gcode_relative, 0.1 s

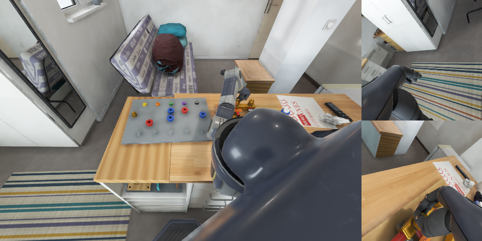R 318 -786 986, 0 -1 -100, -35 -94 1, 0, tips 26 50 117, 22 61 125, 6 65 125, -10 42 59, -22 40 53. L 422 327 1066, 0 0 -100, -100 0 0, 96, tips 15 12 123, 21 -106 124, 4 -106 125, -13 -107 122, -28 -104 102. Base. Head -45 48. Camera 90 -61 1549, 47 -47 -75, -71 -71 0

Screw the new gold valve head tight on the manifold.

T1 G91 G1 X-0.1 Y0.7 Z0.5 A0.0 B0.0 C0.0 S41.3
T1 M100 (thumb) -1.9 -4.5 0.2
T1 M100 (middle) 0.0 2.0 -0.2
T2 G91 G1 X-0.1 Y0.7 Z-0.2
M100 (base) 0.0 0.1 0.0
